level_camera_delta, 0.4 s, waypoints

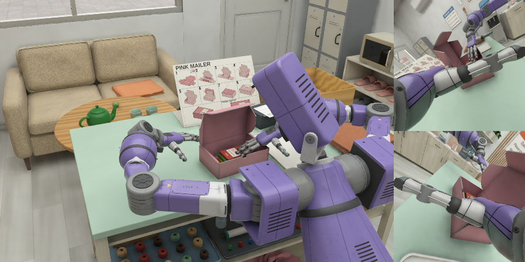R 261 834 1281, -8 100 1, -99 -8 -14, 96, tips 123 3 33, 27 141 99, 4 156 99, -18 144 98. L -70 778 1206, 20 96 19, -70 27 -65, 96, tips 122 -2 32, 23 -140 100, 4 -152 103, -17 -143 100. Base. Camera 1679, 0 48 88, 100 1 0

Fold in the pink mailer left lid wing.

R503512500499500491500t500498499m499489511r502491509 L560490500500502499500t500500499i510497497m500502502r500500501 B500500500
